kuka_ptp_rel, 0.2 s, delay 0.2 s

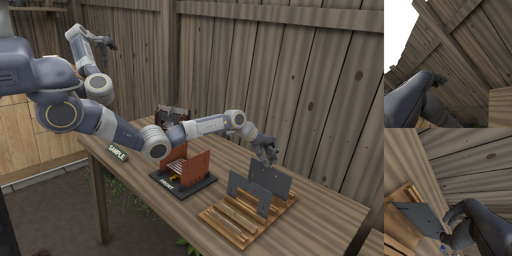R joints 13 62 11 34 -30 -49 -25, 725 -477 164, 0 -60 -80, 100 -1 0, 20, tips 15 29 124, 23 64 125, 6 64 125, -10 40 66, -22 39 60. L joints -43 84 57 118 -54 -68 -41, 520 338 449, 47 27 -84, -73 -42 -54, 96, tips 15 12 123, 21 -106 124, 4 -106 125, -13 -107 122, -28 -104 102. Torso joints 631. Base. Camera -112 -864 695, 65 63 -42, 72 -69 6

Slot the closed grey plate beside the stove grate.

R: PTP_REL {A1 0.46, A2 0.16, A3 -0.27, A4 -2.29, A5 -0.58, A6 1.93, A7 1.14}
R: GRIP(9.2)
R: SET_thumb({thumb_x 0.0, thumb_y 3.9, thumb_z 0.0})
R: SET_index({index_x 0.0, index_y -2.1, index_z 0.0})
R: SET_middle({middle_x 0.0, middle_y -3.4, middle_z 0.0})
